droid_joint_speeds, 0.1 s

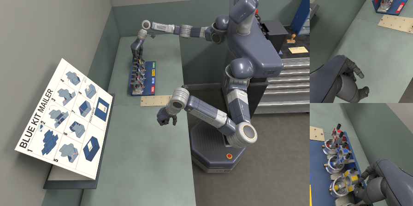R joints 42 75 -57 52 85 -76 -45, 647 -298 158, 3 3 -100, 70 71 5, 6, tips 16 32 125, 16 62 126, 6 44 74, -10 41 66, -22 40 59. L joints 78 87 -63 96 92 -96 -7, 419 372 241, -24 11 -96, -88 40 26, 12, tips 15 -27 124, 15 -65 125, 7 -43 74, -10 -40 66, -22 -39 60. Torso joints 589. Base. Camera 408 928 1074, 9 -64 -77, -100 -3 -9

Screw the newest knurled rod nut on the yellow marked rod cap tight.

[0.00, 0.00, 0.00, -0.01, 0.00, 0.00, 0.00, 0.93, -0.056, 0.017, -0.001, 0.047, -0.015, -0.001, 0.000, 0.000, 0.000, 0.000, 0.000, 0.000, 0.000, 0.000, 0.000, 0.00, 0.00, 0.00, 0.00, 0.00, 0.00, 0.00, 0.88, 0.000, 0.000, 0.000, 0.000, 0.000, 0.000, 0.000, 0.000, 0.000, 0.000, 0.000, 0.000, 0.000, 0.000, 0.000, 0.000, 0.000, 0.000, 0.00]
